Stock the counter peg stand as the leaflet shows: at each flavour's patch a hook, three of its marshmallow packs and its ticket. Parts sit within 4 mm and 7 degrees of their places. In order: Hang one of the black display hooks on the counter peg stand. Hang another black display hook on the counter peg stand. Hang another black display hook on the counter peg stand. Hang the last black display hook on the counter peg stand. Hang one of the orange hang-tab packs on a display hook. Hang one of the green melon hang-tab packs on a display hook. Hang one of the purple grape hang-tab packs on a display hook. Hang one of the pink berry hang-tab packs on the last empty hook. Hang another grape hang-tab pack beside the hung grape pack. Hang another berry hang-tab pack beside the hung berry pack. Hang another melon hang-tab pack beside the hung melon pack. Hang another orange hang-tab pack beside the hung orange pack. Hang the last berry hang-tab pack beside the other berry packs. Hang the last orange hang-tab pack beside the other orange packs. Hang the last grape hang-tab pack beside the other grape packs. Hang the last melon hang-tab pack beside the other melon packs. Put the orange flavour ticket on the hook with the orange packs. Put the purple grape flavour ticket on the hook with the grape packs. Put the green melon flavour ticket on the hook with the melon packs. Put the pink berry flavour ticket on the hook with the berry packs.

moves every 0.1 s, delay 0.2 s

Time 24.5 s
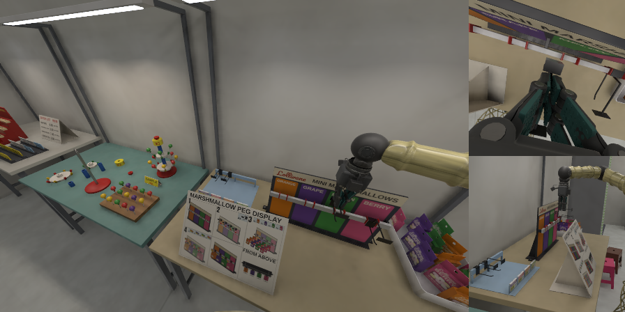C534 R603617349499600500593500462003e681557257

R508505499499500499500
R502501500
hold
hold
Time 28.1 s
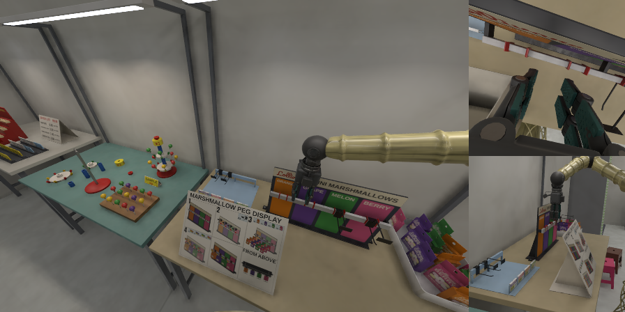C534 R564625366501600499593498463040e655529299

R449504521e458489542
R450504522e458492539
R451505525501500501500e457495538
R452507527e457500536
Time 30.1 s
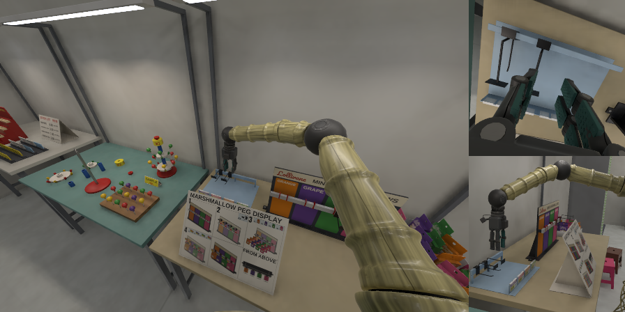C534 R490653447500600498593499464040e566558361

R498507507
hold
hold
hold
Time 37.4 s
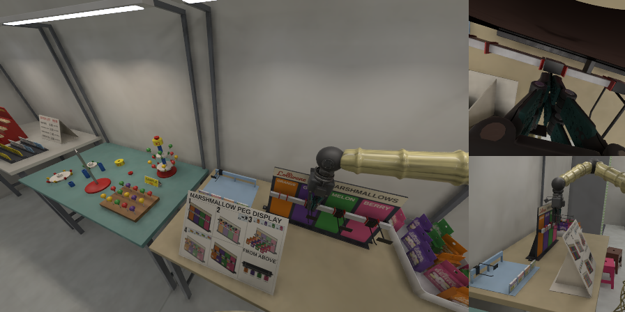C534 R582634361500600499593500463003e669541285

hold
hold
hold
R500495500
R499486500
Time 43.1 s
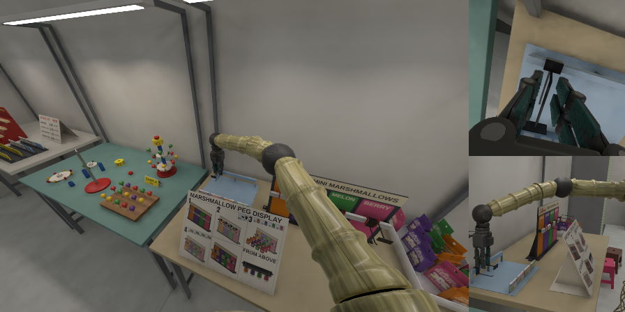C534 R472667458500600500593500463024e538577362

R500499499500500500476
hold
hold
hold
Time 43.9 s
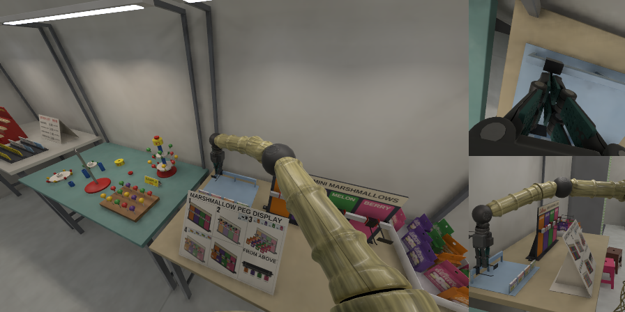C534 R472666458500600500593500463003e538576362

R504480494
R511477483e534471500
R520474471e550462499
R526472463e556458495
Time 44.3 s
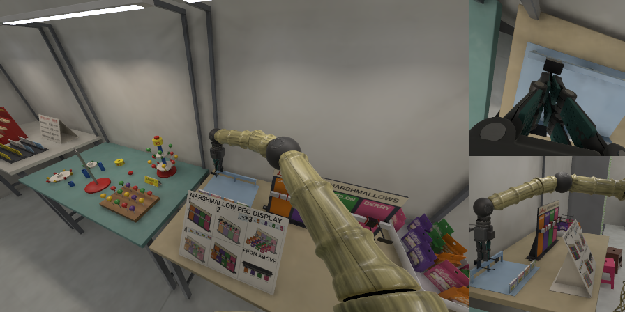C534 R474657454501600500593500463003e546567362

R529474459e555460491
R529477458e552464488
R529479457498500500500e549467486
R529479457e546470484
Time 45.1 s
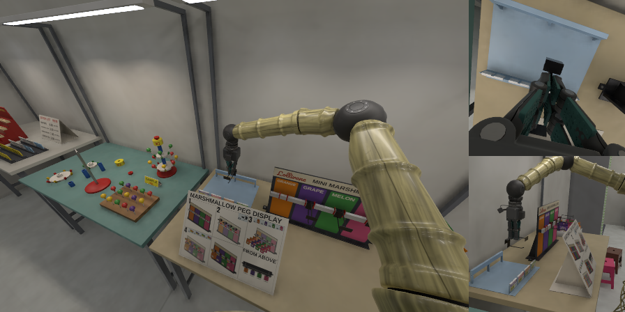C534 R499637419500600501593501463003e590536351

R527478456e538478476
R527478456e537480474
R527478457e537482473
R531480458e539485471
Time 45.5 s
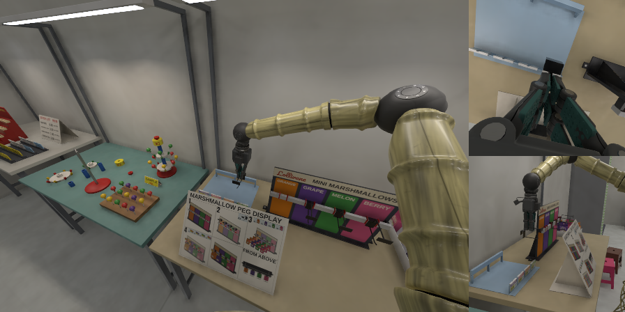C534 R511627401499600500593501463003e607526340

R535482461e540488469
R540485464e543493466
R543488467e543497465
R546491471e544501464
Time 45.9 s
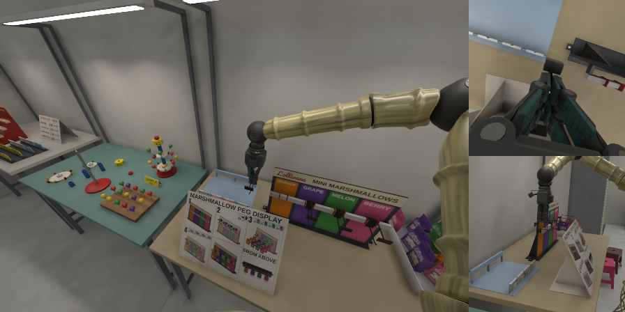C534 R526619384499600500593501463003e625520326

R547493474e543505463
R543498478e538509467
R538502483
R528507491
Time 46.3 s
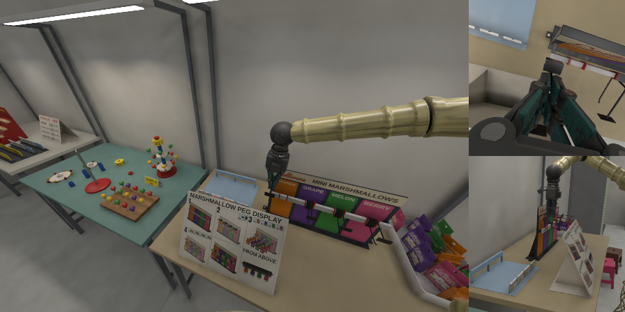C534 R545616372499600500593501463003e643522311

R517508496499500500500
R508506499
hold
hold
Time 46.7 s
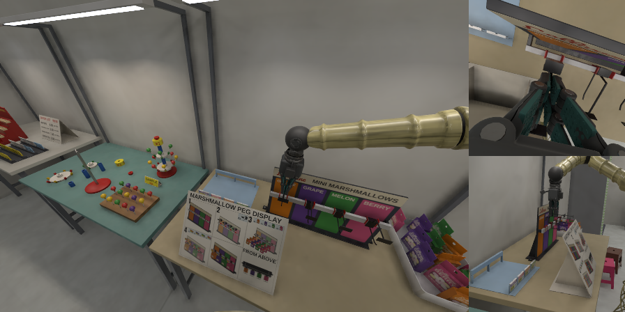C534 R554619370499600499593501463003e650525305

hold
hold
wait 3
R499507501
R499513503500500499500e498506507
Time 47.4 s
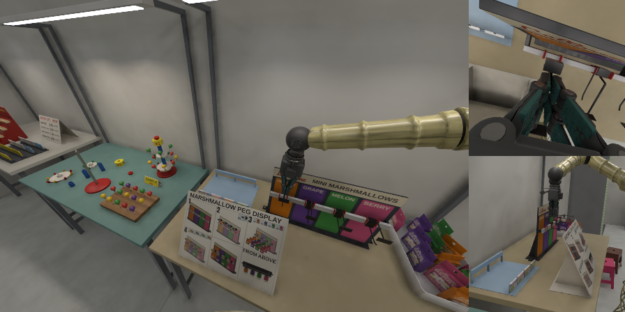C534 R554619370499600499593500463003e650525305

R500515503
R500514503
R500512502
R501511502
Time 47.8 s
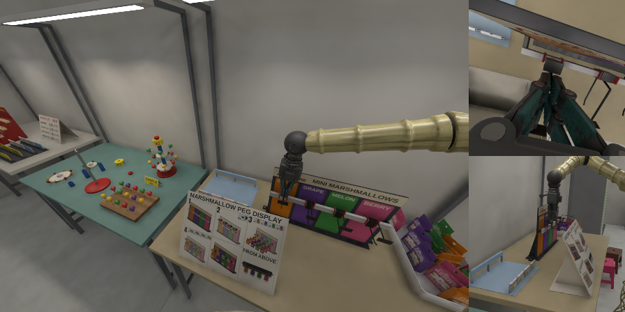C534 R554625371500600499593500463003e649528307

R501512501
R500514500
R499513500
R499511500e500506504
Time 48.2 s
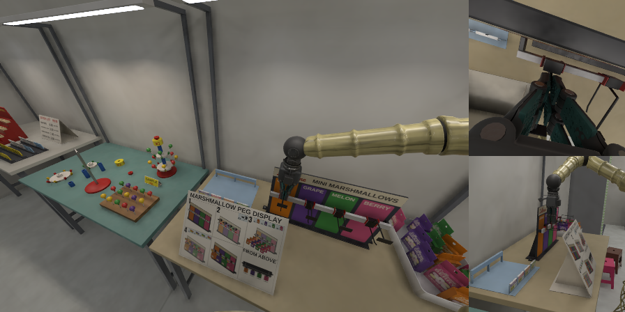C534 R555631372500600499593500463003e648529309

Re501505502
hold
R500500500
hold
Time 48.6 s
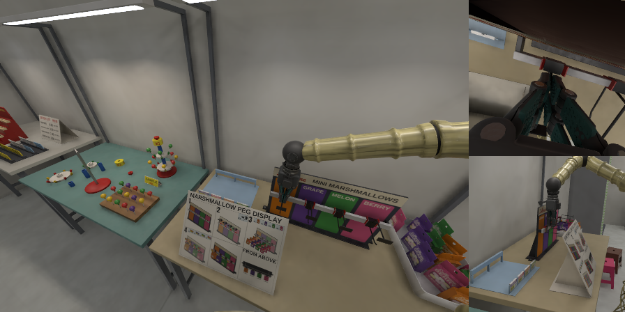C534 R555634372500600499593500463003e648531310

R499500500500501500518
hold
hold
hold
R500498499
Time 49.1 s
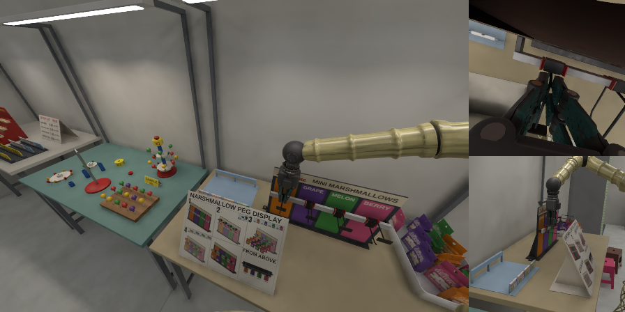C534 R555634372500600499593500462024e648531310

R500491500
R500483499
R502481497
R506482493500499500500e508498488
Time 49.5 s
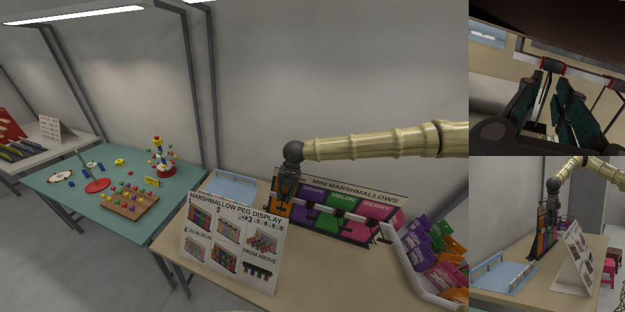C534 R555632372500600499593500462024e648529309

R514486487500496500500e516503481
R521489482500493500500e521506474
R525492477500489500500e525511470
R527493475500485500500e527515466
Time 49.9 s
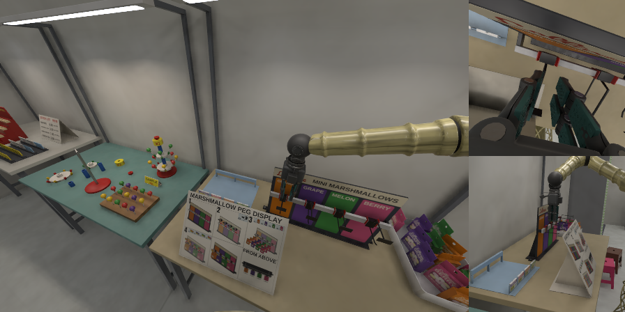C534 R559625368500600499594500466024e655530300

R528495474500482500500e528518464
R529496474500482499540e527521463
R529497473500482499540
R528497473500483500540
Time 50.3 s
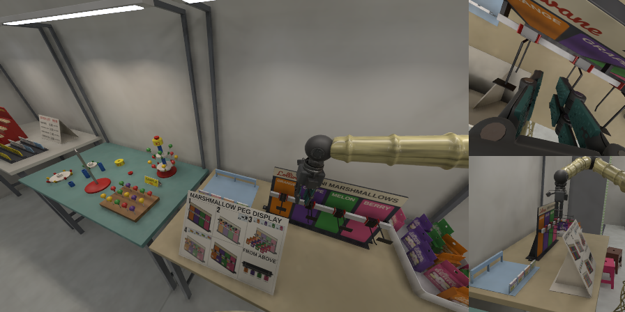C534 R571622357499600500599500489024e667537285

R526497475500483500539
R523498478500485499500
R517499483499489499500
R510500490499493499500
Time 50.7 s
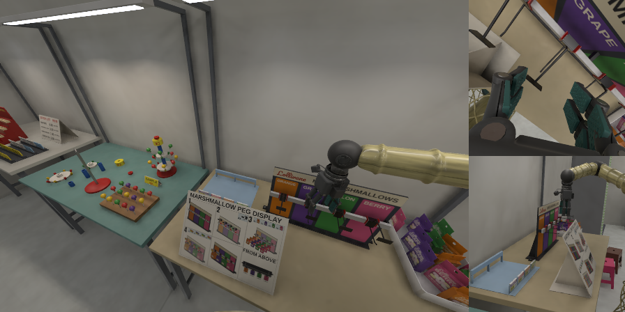C534 R583620346499600500599501514079e677549268

R504500495
R501500499500499500500
hold
hold
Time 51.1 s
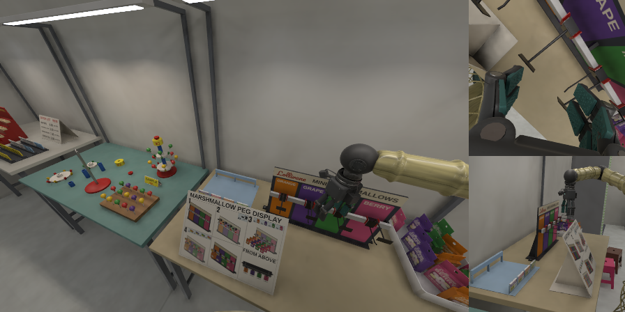C534 R588620342500600500597500523079e679553263

B500500499
B501500493
B502500482
B504500469
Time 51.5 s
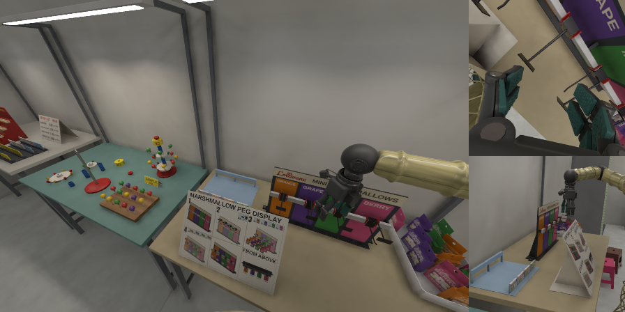C534 R588620342500600500597500523079e680553263

R501499498 B505500456
B506500446
B507500438
R500500499 B508500431
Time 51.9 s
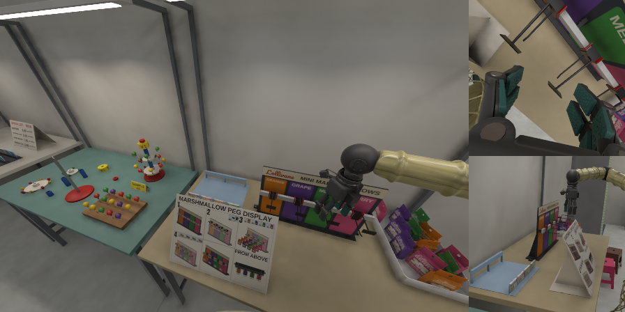C534 R588620342500600500597500523079e681553259

B508499426
B508499425
B508499428
B508499430
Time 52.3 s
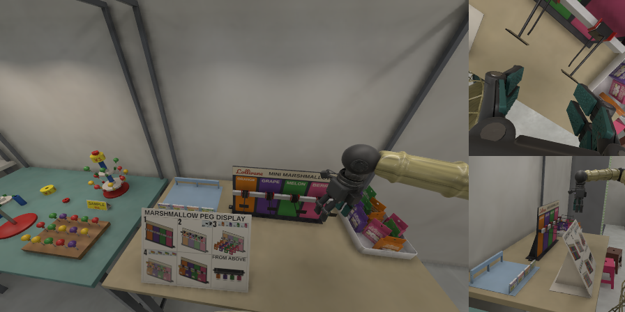C534 R588620342499600500597501523079e681554258

B507499436
R499499500 B506499444
B504500454
B503500466
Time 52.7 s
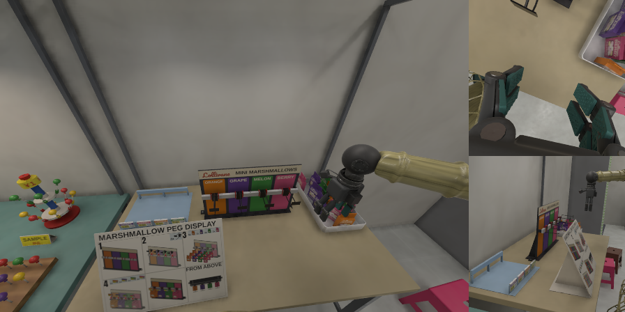C534 R588620342499600500597501523079e680554260

R498500501 B502500478
R498500501
R498500501
hold
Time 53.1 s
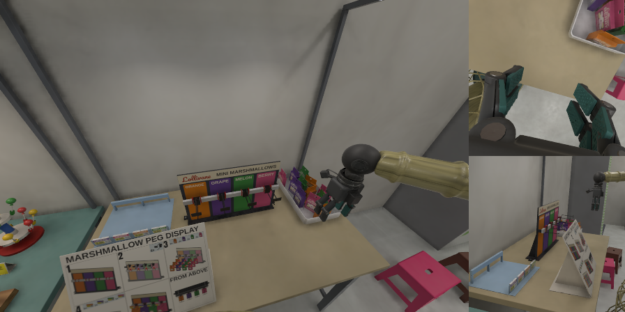C534 R588620342499600500597501523079e679553263

hold
hold
hold
hold
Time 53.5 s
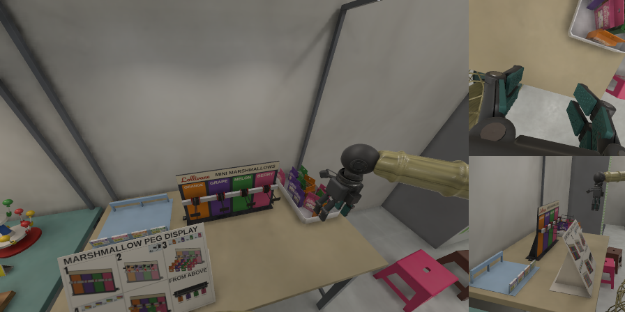C534 R588620342500600500597500523079e679553264

R505504506
R511510514
R519517523
R525522530
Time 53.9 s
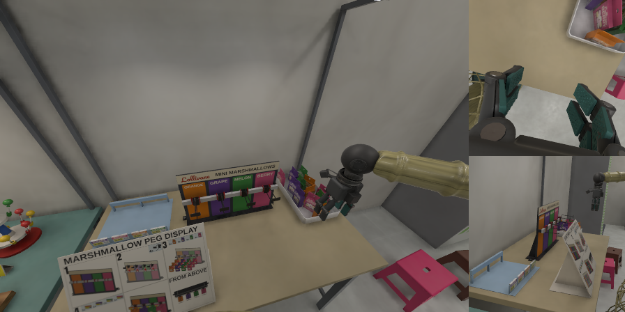C534 R590622345500600500597500523079e679554264

R527524533
R528524534
R528523534501501499500
R528523535e495501516
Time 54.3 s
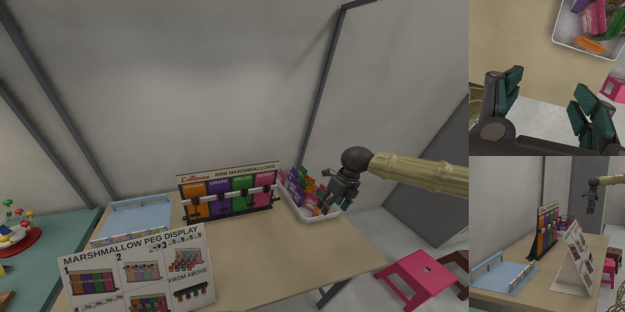C534 R602632359499600499597501523079e678554268

R527524534501501499500e495502517
R526525532
R523525529
R519525523501501500500
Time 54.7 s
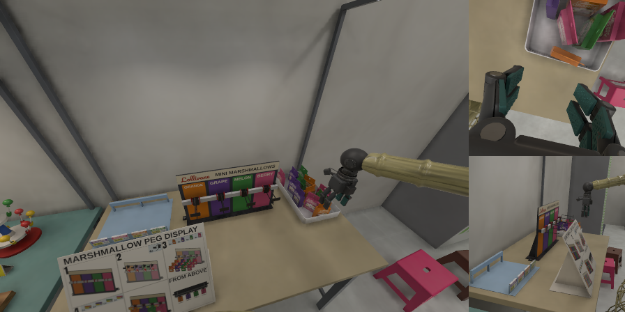C534 R613643373500600499598500522079e676554275

R512521515
R506514508
R502506503
hold
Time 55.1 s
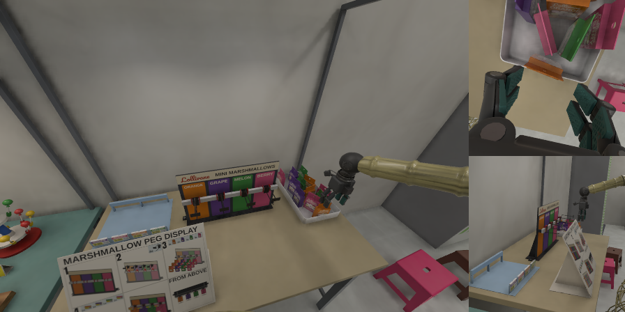C534 R620652381500600499598501521079e674554280

hold
hold
hold
R495505499500503500500
R491510498500505500500
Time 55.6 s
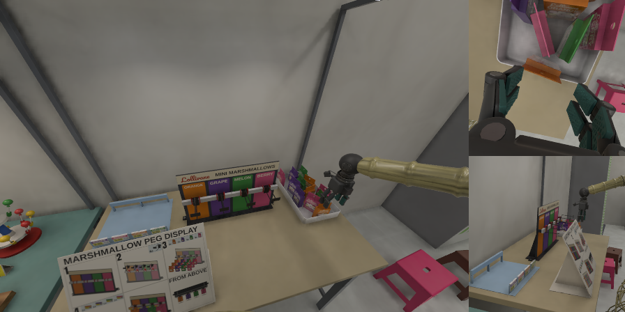C534 R620653381500600500598500521079e674554281

R490515498500505499500e497502508
R493518498500504499500e498504507
R496518498500503500500e498506507
R499514499
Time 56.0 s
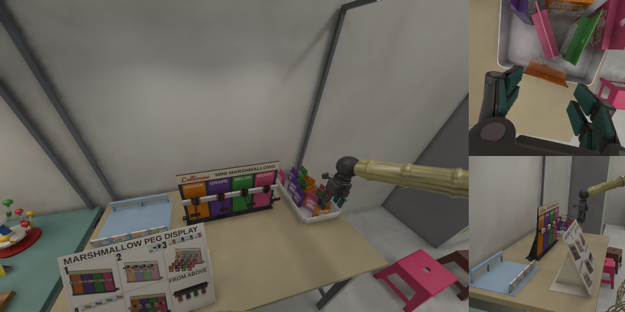C534 R617658380501600500599499515079e673555284

R500507500
hold
hold
R499499500500500500488
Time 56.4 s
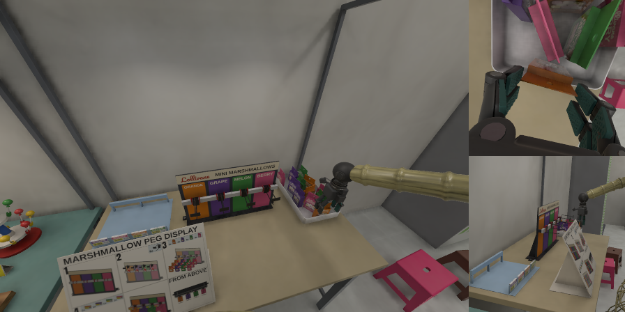C534 R616663380500600500599500513079e673556285

hold
hold
hold
R499498499
